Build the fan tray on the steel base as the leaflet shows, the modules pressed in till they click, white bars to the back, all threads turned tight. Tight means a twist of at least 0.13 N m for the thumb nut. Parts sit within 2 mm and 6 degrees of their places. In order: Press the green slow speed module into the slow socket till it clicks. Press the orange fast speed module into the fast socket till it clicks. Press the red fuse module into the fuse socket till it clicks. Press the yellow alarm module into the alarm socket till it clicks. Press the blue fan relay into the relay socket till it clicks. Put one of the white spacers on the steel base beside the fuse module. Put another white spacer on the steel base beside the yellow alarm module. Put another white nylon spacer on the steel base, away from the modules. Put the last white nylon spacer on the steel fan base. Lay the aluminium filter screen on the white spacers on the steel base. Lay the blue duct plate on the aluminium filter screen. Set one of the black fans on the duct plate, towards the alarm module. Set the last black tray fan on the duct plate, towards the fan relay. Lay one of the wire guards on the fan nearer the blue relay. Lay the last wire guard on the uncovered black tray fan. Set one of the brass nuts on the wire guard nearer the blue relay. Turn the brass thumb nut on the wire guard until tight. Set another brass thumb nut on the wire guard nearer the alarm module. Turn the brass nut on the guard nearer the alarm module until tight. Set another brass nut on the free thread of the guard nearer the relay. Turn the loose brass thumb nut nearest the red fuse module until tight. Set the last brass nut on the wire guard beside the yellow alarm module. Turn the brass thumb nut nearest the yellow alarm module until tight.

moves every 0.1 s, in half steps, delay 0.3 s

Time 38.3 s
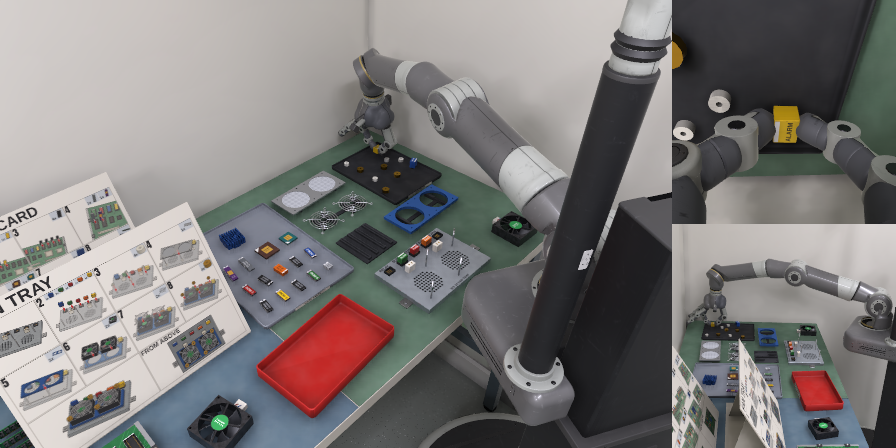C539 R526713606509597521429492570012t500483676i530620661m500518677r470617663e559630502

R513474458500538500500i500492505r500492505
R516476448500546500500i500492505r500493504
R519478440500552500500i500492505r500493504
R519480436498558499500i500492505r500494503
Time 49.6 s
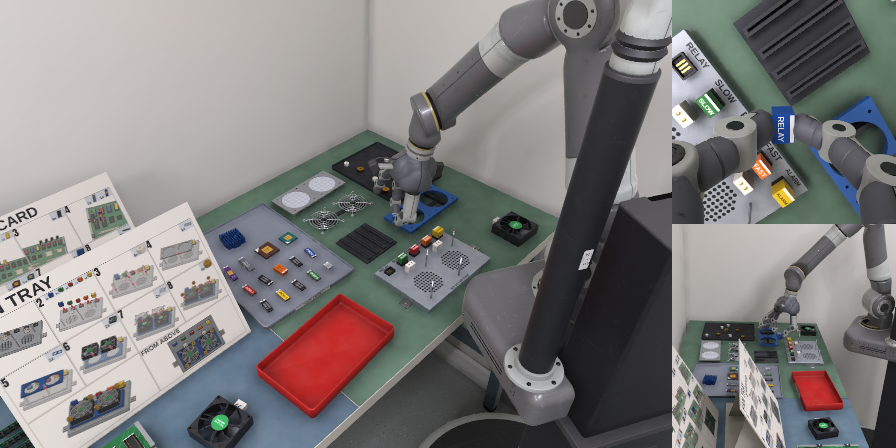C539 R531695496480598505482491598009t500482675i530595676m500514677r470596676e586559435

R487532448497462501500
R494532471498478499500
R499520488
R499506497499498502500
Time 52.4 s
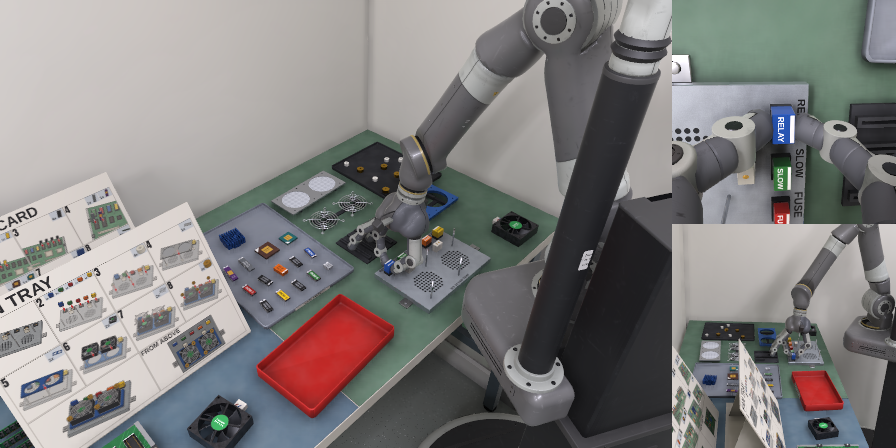C539 R526710474480598494434491575012t500481675i530595676m500516677r470596676e579562438

R500480500
R500462500i500509496m500503501r500508496
R500442500t500498501i500519490m500504501r500517490
R500426500t500498502i500520488m500504501r500520487
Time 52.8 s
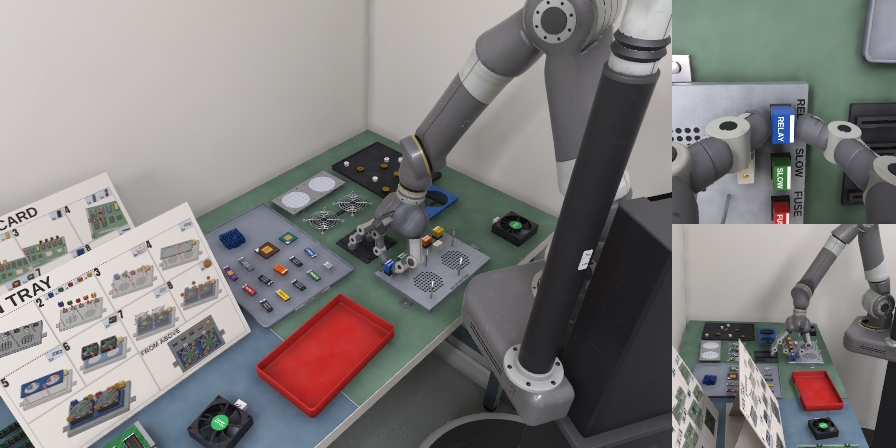C539 R526710474481598494434492575016t500478674i530595676m500518676r470596676e579561438

R500426500t500497502i500516489m500503501r500516489
R500440500i500512490r500513491
R499466502i500509493r500509493
Rm500501500
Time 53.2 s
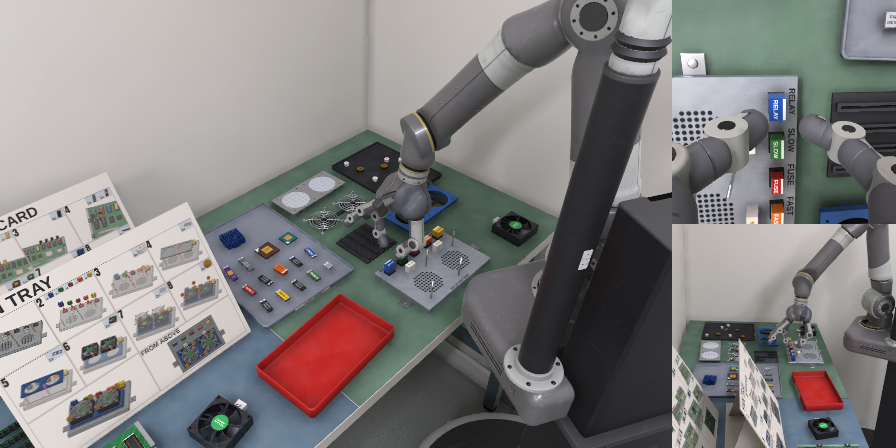C539 R526696474480598494434491575022t500476675i530613666m500522677r470613666e588558431

Ri500503498
Ri500501499r500502499
Rt500499500m500501500
Rt500490504m500510503
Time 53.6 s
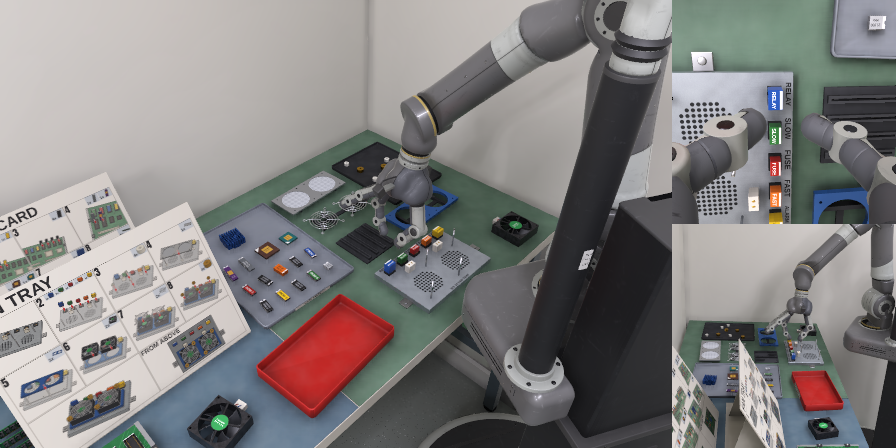C539 R526689475480598494434491575025t500475676i530624657m500523678r470623658e594557427

Rt500468507m500531506
Rt500447504m500552503r500501499
Rt500444497m500555497
Rt500460494m500538494
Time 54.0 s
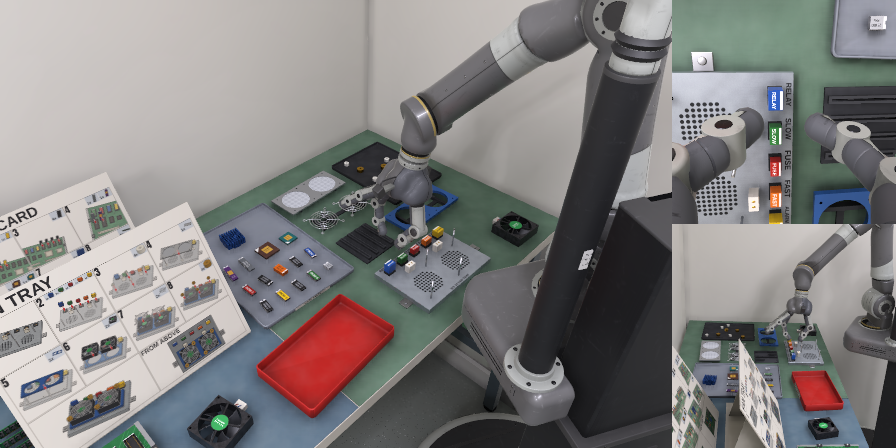C539 R526689475481598494434491575035t500470678i530624657m500529680r470624658e593557427

Rt500477494
Rt500489496
Rt500495498
R500498500t500502499m500497500
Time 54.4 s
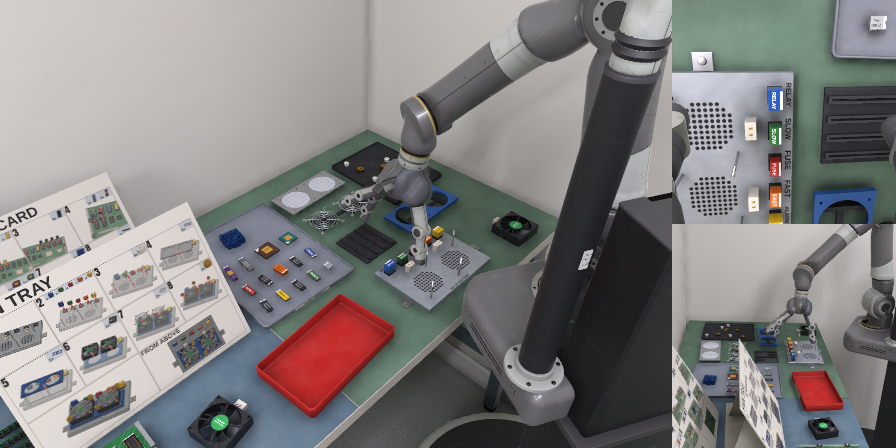C539 R526689475481598494434491575149t500414679i530625657m500587680r470623658e593557427

R500494504t500511499m500489499
R501488512m500489499
R502488519501500498500t500510499m500490499
R502492525t500508500m500489500
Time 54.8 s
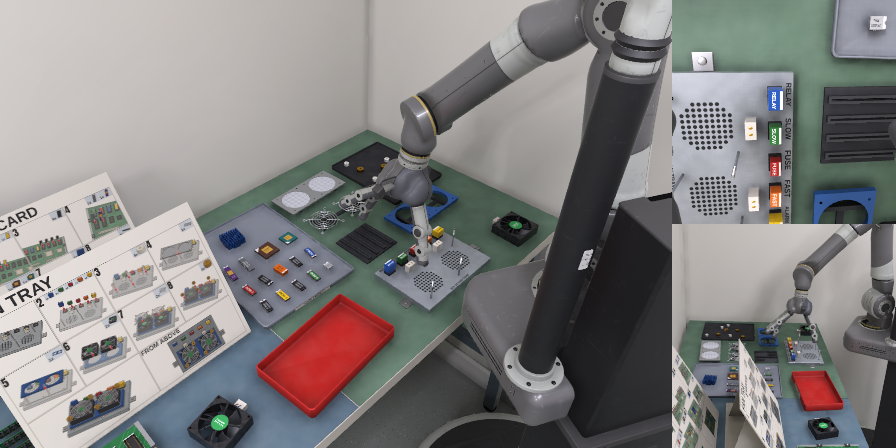C539 R526689475481598494434491575152t500409677i530625657m500589678r470623658e594557427

R501494531t500507500m500487500
R502496538501500498500t500507500m500488500
R502498543t500507499m500488500
R500500547501500498500t500507499m500488500
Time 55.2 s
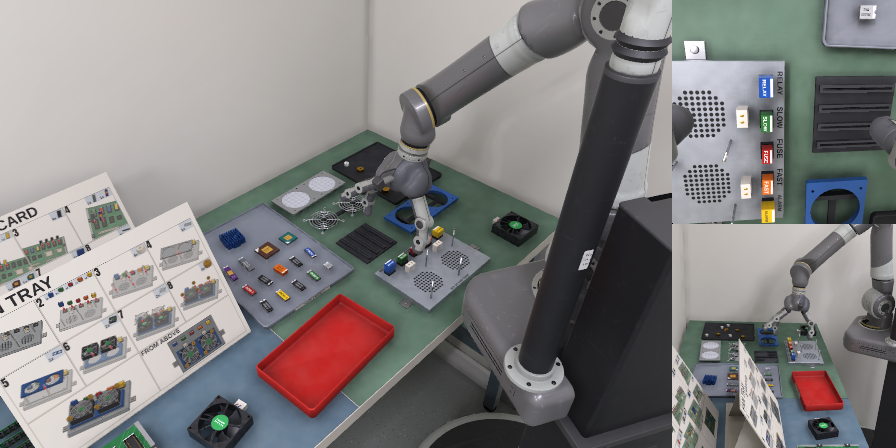C539 R526687479481598494434492574126t500423676i530625657m500572678r470623658e593557428

R503502550501500498500t500507499m500488500
R503504550501500498500t500508500m500488500
R502504552502500496500t500509500m500488494
R502504552t500510500m500488489
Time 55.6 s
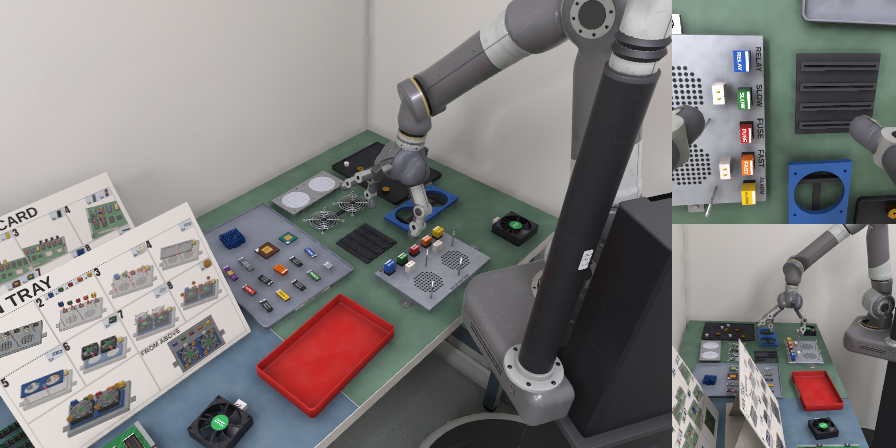C539 R526686488483598494434492574105t500430676i530625657m500559678r470623658e589558432

R502504552503500499500t500510500m500487483
R502506552503500499500t500510500m500488488
R503506550501500498500t500510499m500489493
R502506552501500498500t500512492m500490498
